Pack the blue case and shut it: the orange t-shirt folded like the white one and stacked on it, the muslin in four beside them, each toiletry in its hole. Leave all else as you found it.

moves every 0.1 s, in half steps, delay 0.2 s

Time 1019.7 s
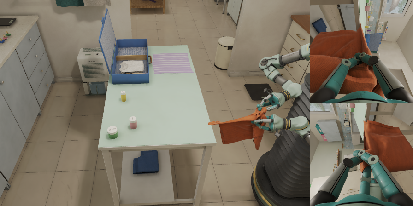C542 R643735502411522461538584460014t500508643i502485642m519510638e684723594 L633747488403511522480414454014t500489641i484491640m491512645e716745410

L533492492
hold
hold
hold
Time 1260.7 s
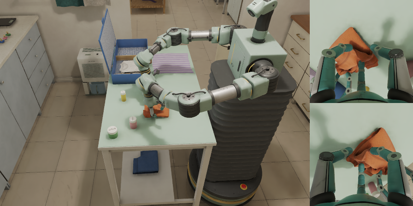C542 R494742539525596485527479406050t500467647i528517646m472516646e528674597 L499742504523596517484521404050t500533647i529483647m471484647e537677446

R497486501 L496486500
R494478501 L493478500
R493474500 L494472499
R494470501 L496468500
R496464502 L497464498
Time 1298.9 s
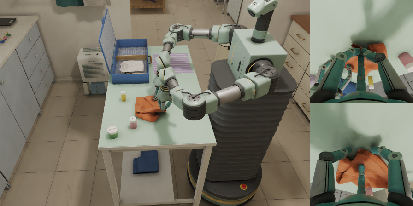C542 R505749544494599489532492406054t500465647i530518647m470518646e534676615 L510738506493599510479508403002t500507648i508494648m492494648e540671436

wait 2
Rt500506500i495497500m504497500
R503498499
Rt500506500i495497500
Rt500506500i495497500m504498500
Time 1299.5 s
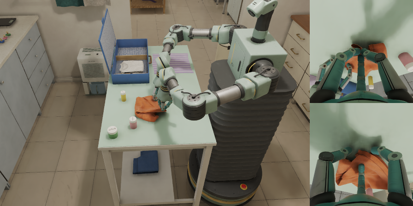C542 R505750544494599489532492406052t500467647i529517647m471517646e534677615 L510738506493599510479508403002t500507648i508494648m492494648e540671436

Rt500506500i495497500m504498500
Rt500506500i495497500m504498500
Rt500506500i495497500m504498500
Rt500506500i495497500m504498500
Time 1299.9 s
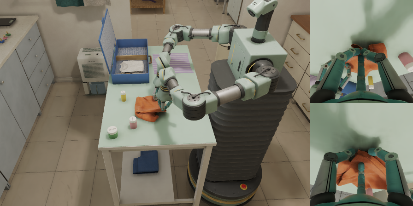C542 R505750544494599489532492406038t500475647i523514647m475514646e534677614 L510738506493599510479508403002t500507648i508494648m492494648e540671436

Rt500506500i495497500m504497500
Rt500506500i495497500m504497500
Rt500506500i495497500m504497500
Rt500506500i495497500m505497500
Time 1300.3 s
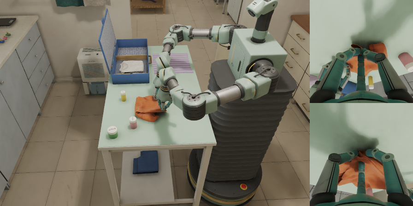C542 R505750544494599489532492406025t500483647i517510647m479512647e534677614 L510738506493599510479508403002t500506648i508494648m492494648e540671436

Rt500506500i495497500m505497500
Rt500506499i495496499m505497499
Rt500506499i494496499m505497499
Rt500506499i495497499m505497499
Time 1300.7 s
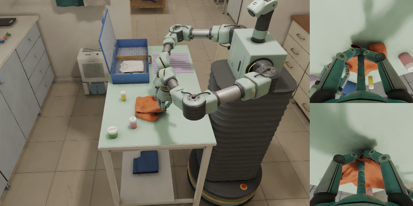C542 R505750544494599489532492406013t500490647i512507647m484509647e534677614 L510738506493599510479508403002t500506648i508494648m492494648e540671436

Rt500506500i494497500m505497500
Rt500507499i496497499
Rt500502498i498498498m505497499
Rm507496499
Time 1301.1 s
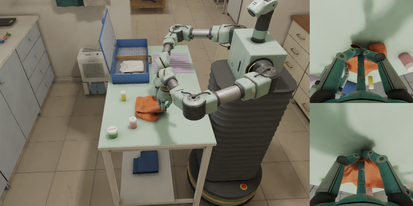C542 R505750544494599489532492406005t500494648i509506648m488508647e534677614 L510738506493599510479508403002t500506648i508494648m492494648e540671436

Rm507495499
Rt500506498i494495497m505497497
Rt500510496i490493495m508495494
Rt500512495i487492493m511493492
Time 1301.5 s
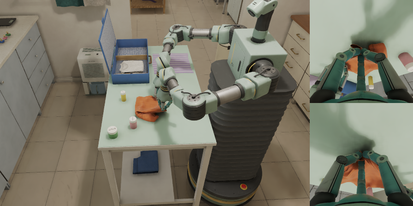C542 R505750544494599489532492406004t500493648i509506648m490507649e534677615 L510738506493599510479508403002t500506648i508494648m492494648e540671436

hold
hold
R501500498
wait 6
R502492501
R502484501
R500474500
R500468500
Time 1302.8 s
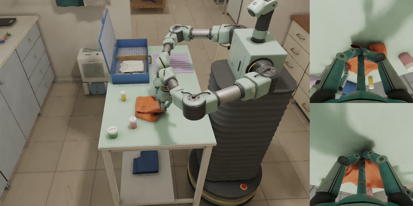C542 R505750544494599489532492406003t500495648i508507648m490508648e534677614 L510738506493599510479508403002t500506648i508494648m492494648e540671436

R498462499
R498460499
R498458499
R500460500
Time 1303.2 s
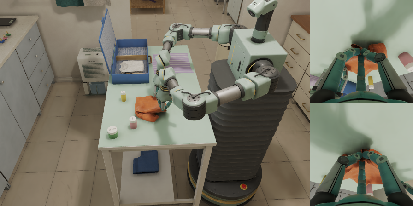C542 R504746544494599489532492406003t500495648i508507648m490508648e533674615 L510738506493599510479508403002t500506648i508494648m492494648e540671436

R500466500
R500472500
R500482500
R502488501
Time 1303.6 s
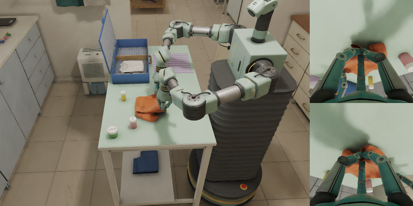C542 R504740544494599489532492406003t500495648i508507648m490508648e533670615 L510738506493599510479508403002t500506648i508494648m492494648e540671436

hold
hold
hold
R496490500 L494490499
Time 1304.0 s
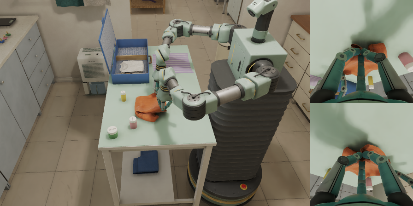C542 R504738544494599489532492406003t500495648i508507648m490508648e533669615 L510738506493599510479508403002t500506648i508494648m492494648e540671436

R490482501501502498500 L484482499501500498500
R483472501499502497500 L473472497
R478466501500500496500 L466466498500500496500
R472458499499500494500 L462458497500500496500
R469450500500500493500 L457452497499500494500
